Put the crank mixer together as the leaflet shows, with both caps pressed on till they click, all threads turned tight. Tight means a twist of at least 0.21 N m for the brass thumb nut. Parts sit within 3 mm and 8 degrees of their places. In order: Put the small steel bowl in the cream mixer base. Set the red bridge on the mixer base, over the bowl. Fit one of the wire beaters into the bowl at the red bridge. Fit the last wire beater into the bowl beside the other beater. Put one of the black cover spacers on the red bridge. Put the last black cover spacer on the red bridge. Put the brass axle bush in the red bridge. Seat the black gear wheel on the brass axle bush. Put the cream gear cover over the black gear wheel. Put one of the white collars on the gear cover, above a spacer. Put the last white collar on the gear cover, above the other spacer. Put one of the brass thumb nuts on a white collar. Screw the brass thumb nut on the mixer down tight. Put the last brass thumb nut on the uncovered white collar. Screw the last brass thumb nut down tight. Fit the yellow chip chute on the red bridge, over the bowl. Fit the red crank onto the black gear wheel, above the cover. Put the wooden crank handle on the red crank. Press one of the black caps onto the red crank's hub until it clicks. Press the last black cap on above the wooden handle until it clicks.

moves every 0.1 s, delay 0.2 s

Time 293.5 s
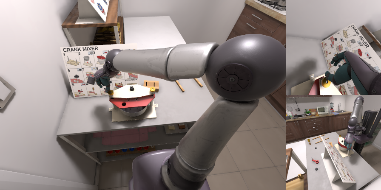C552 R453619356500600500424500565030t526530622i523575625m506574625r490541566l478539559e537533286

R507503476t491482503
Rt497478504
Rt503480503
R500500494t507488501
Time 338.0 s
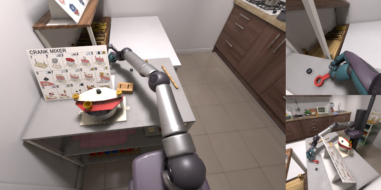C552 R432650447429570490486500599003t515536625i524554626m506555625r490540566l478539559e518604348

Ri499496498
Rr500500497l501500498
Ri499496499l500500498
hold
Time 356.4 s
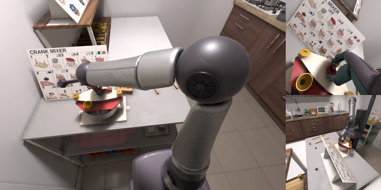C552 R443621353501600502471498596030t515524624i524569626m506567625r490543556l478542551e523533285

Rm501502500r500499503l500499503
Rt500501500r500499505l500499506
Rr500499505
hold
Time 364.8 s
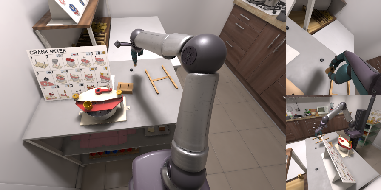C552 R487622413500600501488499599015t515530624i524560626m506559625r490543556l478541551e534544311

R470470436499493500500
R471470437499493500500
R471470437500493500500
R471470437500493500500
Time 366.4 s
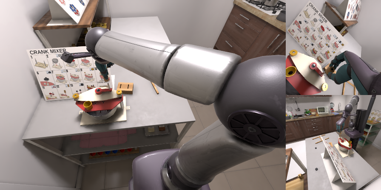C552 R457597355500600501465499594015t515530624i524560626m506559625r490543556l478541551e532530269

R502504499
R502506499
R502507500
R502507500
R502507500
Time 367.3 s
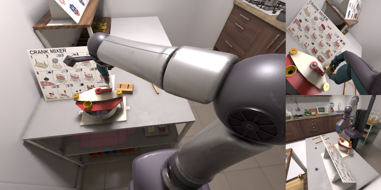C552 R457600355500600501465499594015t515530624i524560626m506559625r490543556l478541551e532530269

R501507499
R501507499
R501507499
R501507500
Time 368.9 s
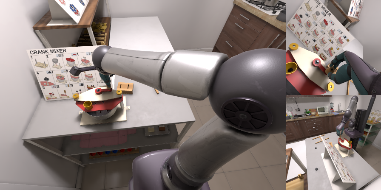C552 R457610355500600501465499594015t515529624i524559625m507558625r490543556l478541551e532531272

R501507499
R501506499t501508498i499497499m499496498
Rt500503500i500499500m500499500
Rt500499500i500501500m500501500
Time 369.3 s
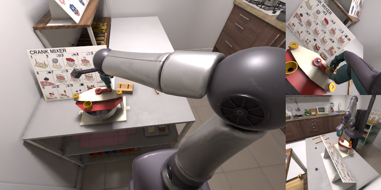C552 R457612355500600501465499594015t515529624i524559625m507558625r490543556l478541551e531531273

Rt500497500i500503500m501503500
Rt500495500i500505500m500505500
Rt500494500i500508500m500510500r500500503l500499502
Rt500498500i500506500m500508500r500499504l501498505
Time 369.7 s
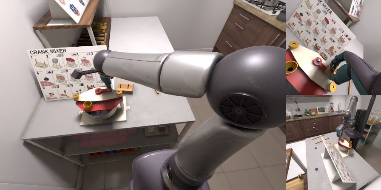C552 R457613355500600501465499594019t515527625i524561625m507561625r490543556l478541551e531531274

Rt500501500m500504500r500498507l500499504
Rr500499504
Rr499501503l500500502
Rr500500502
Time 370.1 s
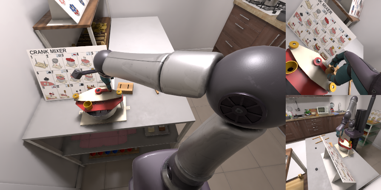C552 R457613355500600501465499594029t515524625i524568625m507569625r490541561l478540555e531531274

Rr500500502
Rl500500502
Rr500500502
Rr500499501
R502498499r500499501l501500501
R502491499r500499501
R503483501t500497500i500503500m500503500
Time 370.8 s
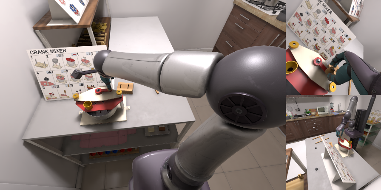C552 R457613355500600501465499594028t515525625i524568625m507568625r490541565l478540559e531531274

R508481508l500499501
R515486518500499500500
R523498534499498500500
R528510548499497500500
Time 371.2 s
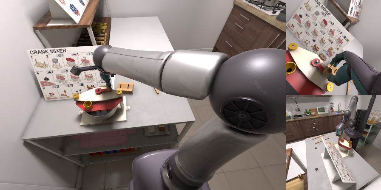C552 R458609356500600501465499594033t515523625i524571625m507571625r490540566l479539560e532531272

R526522558499497500500e507509548
R521529564500497500500
R517534566500497501500
R515535566501497501500
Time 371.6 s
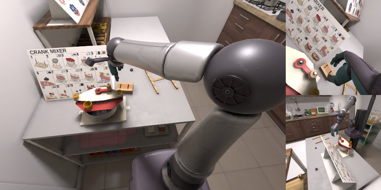C552 R465612370500600500462500593034t515522625i524571625m507571625r490540566l478539560e533532280

R514536565
R514536565501498500500
R514537565501498500500
R514537565500497500500
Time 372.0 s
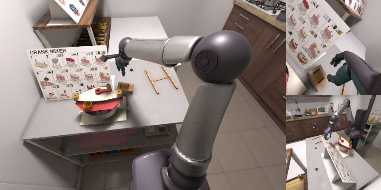C552 R470623391500600500459500591034t515522625i524571625m507571625r490540566l478539560e535538299

R514537565
R514536565501497500500
R513535565e505553553
R512534562501497501500e504556549
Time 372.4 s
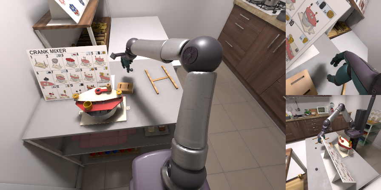C552 R474634411500600499457501590034t515522625i524571625m507571625r490540566l478539560e536549317

R511529553e502551540
R510523541e499541530
R506514524
hold
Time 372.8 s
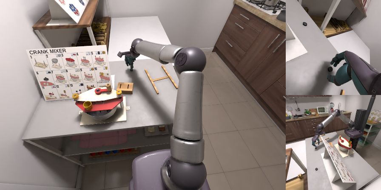C552 R478645430500600499454501589034t515522625i524571625m507571625r490540566l478539560e538565333

hold
hold
R501499500
hold
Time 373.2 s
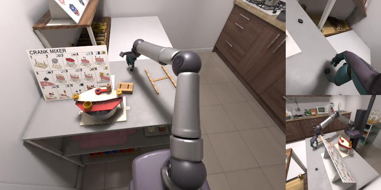C552 R479648434499600500454500589034t515522625i524571625m507571625r490540566l478539560e537572337

R501500500
R500505500500499499500
R500511501
R500516501
R500518501
R501517500
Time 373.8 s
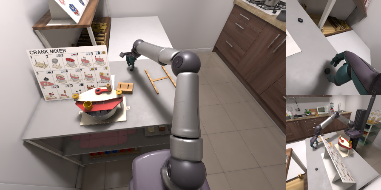C552 R479649435500600500454500589034t515522625i524571625m507571625r490540566l478539560e537573338

R501515499
R501510499
hold
hold
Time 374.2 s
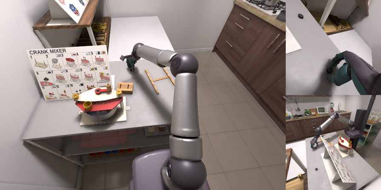C552 R479655435500600500453501588034t515522625i524571625m507571625r490540566l478539560e537575339

hold
Rt500507500i500496500m500495500
hold
Ri500496500m500495500
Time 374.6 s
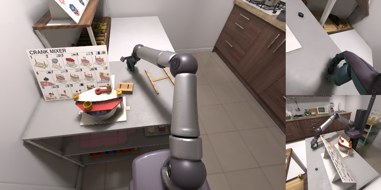C552 R479656435500600500453500588034t515522625i524571625m507571625r490540566l478539560e536575339

Rt500505500i500496500m500495500
Rt500505500i500496500m500495500
Ri500496500m500495500
Rt500500499i500495500m499500500
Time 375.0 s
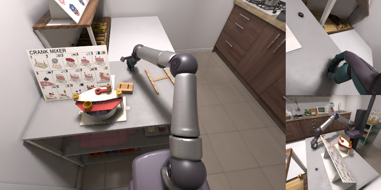C552 R479656435500600500453500588020t515530625i524566625m507565625r490540566l478539560e536575339

Rt500504499i500499500m499498499
Rt500509497i499498499m499497498r500500498l500501498
Rt501510498m500496499r500500497l501500497
Ri499497499
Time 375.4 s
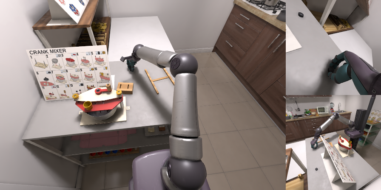C552 R479656435500600500453500588018t515530625i524563626m506563625r490540566l478539560e536575339

Rt501507498r500500497l501501497
Rm500496498r500500497l501500497
hold
Rt500507498r500500497l500500498
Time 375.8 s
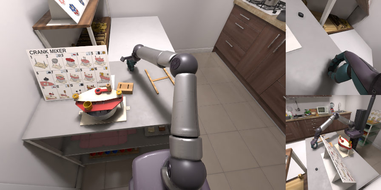C552 R479656435500600500453500588017t516532624i524565625m506563626r490540563l479540556e536575339

hold
hold
R500489495r500501499l500501499
R498479490
R495466476501499500500
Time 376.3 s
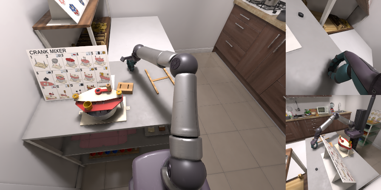C552 R479656435500600500453500588017t516532624i524564625m506563625r490540559l479540554e536575339

R491459462500498500500r499501499l500501499
R487455449500497500500
R485457441500497500500
R484460437500497500500t500508498i499496499r500501499e504455458
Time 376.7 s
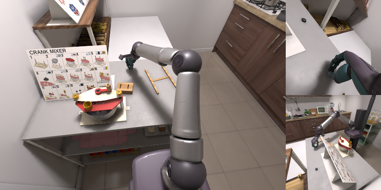C552 R478648430500600500453500588017t516532624i524564625m506563625r490541559l479541553e537568334

R484463434499497500500t500509498i499495499m500495499r500501498l500500499e503458456
R483465433499497500500e502461454
R481466433499497500500m500495498r500501499e499464453
R478467433t500510497r500501499e497468453
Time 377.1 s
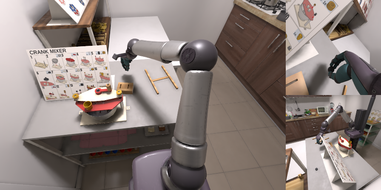C552 R472635412500600501450499587016t515532624i523564625m506563625r490542557l478541552e538553321

R476468434500497500500
R471469436499497500500
R467469438499497500500
R464470439499497500500
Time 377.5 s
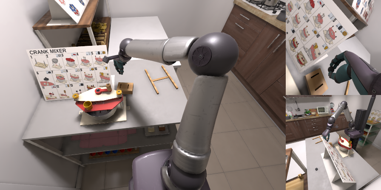C552 R465625391500600501448500585016t515532624i523564626m506562625r490543556l478541551e537542307

R463471439500497500500
R464474437500496500500
R467477438
R474483446500497500500
